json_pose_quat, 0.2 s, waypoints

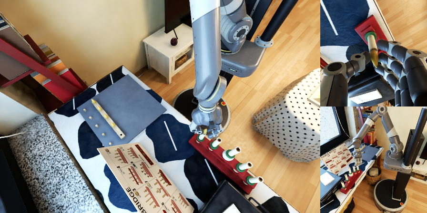R 494 114 186, 4 20 -98, -68 72 12, 13, tips 0 -17 176, 30 14 177, 0 19 179, -30 14 177. Base. Camera 792 99 831, -39 -30 -87, -55 83 -4
{"arm": {"position": [0.494, 0.114, 0.186], "rotation": [0.055, -0.360, 0.927, 0.088], "gripper": 0.013, "thumb": [0.000, -0.017, 0.176], "index": [0.030, 0.014, 0.177], "middle": [0.000, 0.019, 0.179], "ring": [-0.030, 0.014, 0.177]}, "base": [0.000, 0.000, 0.000]}

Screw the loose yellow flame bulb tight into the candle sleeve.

{"arm": {"position": [0.493, 0.114, 0.186], "rotation": [0.030, -0.124, 0.987, 0.100], "gripper": 0.000, "thumb": [0.000, -0.013, 0.174], "middle": [0.000, 0.013, 0.177]}}
